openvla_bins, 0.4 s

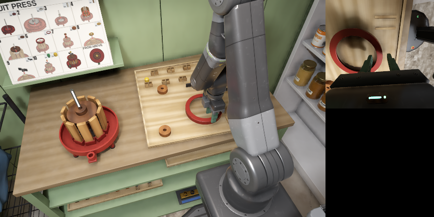R 207 30 994, 5 66 75, 26 72 -65, 43. Base. Camera 833, -5 -66 -75

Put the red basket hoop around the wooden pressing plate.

128 139 140 128 128 128 99 128 128 128
